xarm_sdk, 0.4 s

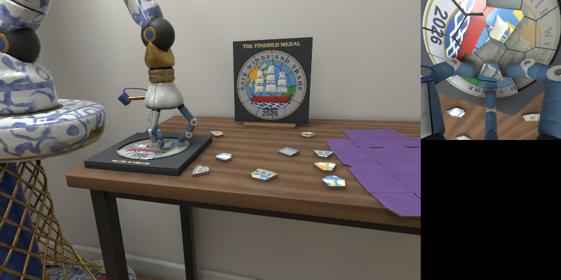R 437 26 27, -1 -1 -100, 8 100 -1, 49, tips 0 -32 132, 27 16 133, -29 17 133. Base. Camera 738 -608 246, -27 91 -30, 96 27 -5
arm.set_servo_cartesian([436.9, 25.9, 26.8, -179.5, -0.3, 175.4])
arm.set_gripper_position(291)
arm.move_thumb(0.0, -32.1, 132.3)
arm.move_index(27.3, 15.7, 132.6)
arm.move_middle(-28.7, 16.9, 132.9)
base.move(0.0, 0.0, 0.0)

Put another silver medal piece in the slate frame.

arm.set_servo_cartesian([436.8, 26.1, 49.7, -179.5, -0.3, 175.4])
arm.set_gripper_position(287)
arm.move_thumb(0.0, -32.4, 132.5)
arm.move_index(26.9, 15.4, 132.6)
arm.move_middle(-28.5, 15.8, 132.7)
base.move(0.0, -0.1, 0.0)
